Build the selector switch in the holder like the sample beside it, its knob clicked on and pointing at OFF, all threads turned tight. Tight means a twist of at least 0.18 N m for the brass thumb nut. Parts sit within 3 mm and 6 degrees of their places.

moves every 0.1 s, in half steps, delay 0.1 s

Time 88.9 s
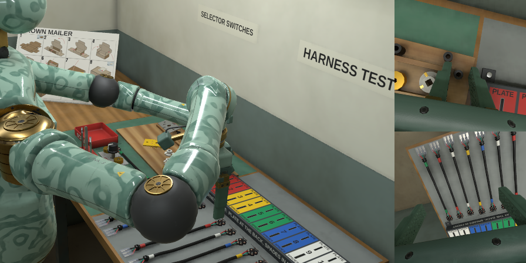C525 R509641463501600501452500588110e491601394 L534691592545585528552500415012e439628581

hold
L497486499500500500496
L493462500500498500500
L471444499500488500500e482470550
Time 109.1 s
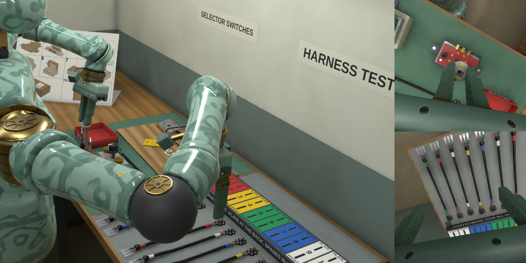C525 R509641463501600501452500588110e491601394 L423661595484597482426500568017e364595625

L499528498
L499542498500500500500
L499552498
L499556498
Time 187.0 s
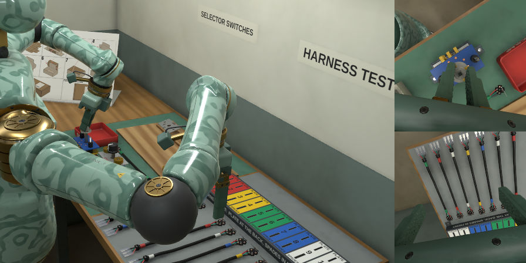C525 R508641463501600501452500588110e491602394 L422668596467594506521501598017e379598626

L499542498
L499524498500502500500
hold
hold
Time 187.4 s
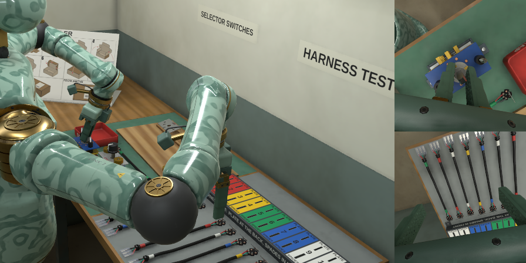C525 R509641463501600501452500588110e491602394 L422674596467594507522501597017e380601626

hold
L500498500500500500540
L500498500500500500540
L500500500500500500540
L499500498500500500540
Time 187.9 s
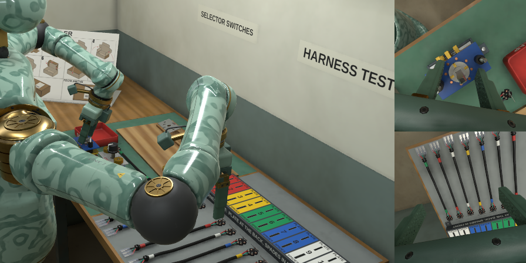C525 R509641463501600501452500588110e491602394 L422674596467594507522501597060e380601626

L499500498500500500536
hold
hold
hold
L498484501
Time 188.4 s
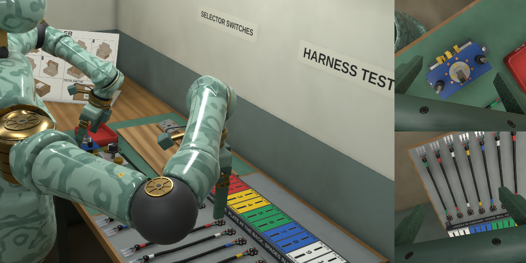C525 R509641463501600501452500588110e491602394 L422674596467594507522501597107e380601626

L498456501
L508438516501508502500
L526436541500524504500
L541452564503544508500
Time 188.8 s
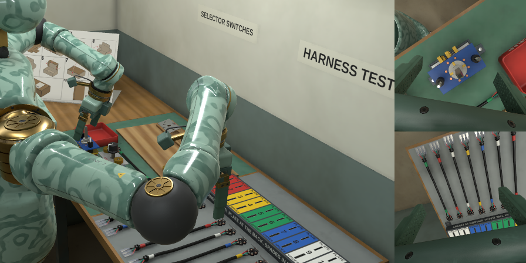C525 R508641463501600501452500588110e491602394 L423665598466594508526501596107e380596625

L549476578505560511500
L551498581508570512500e536520496
L554506582509574511500e528534499
L556512581513576509500
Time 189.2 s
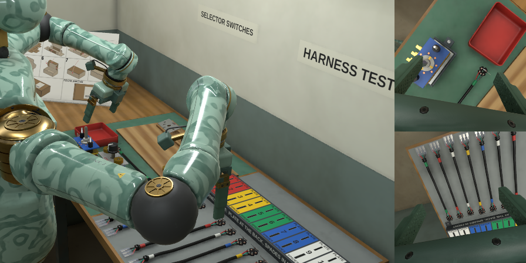C525 R509641463501600501452500588110e491602394 L434661614467591526565502576107e386598625

L556514581514576508500
L557518578515576505500
L557522575514574503500
L557528575515574502500
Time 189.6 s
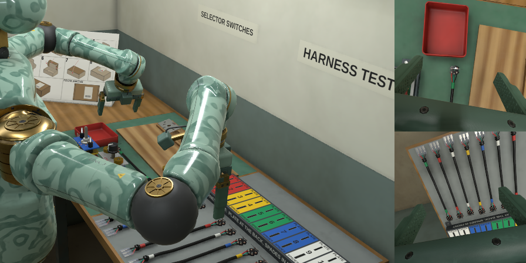C525 R509641463501600501452500588110e491602394 L445664630482586548595502532107e386608625

L559530574516576499500
L559532571515576498500
L560532568516576495500
L559532567515576493500e459514502
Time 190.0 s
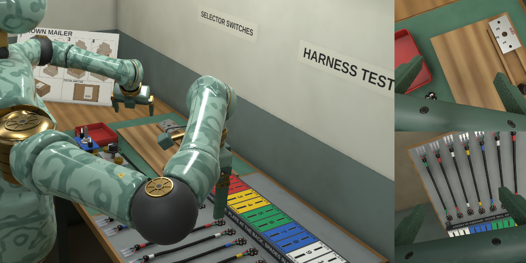C525 R509641463501600501452500588110e491602394 L457670646510581558598502480107e380617625

L560532564514578491500e463508502
L560534561511578488500e472510501
L560536561510578486500
L556532559509566487500
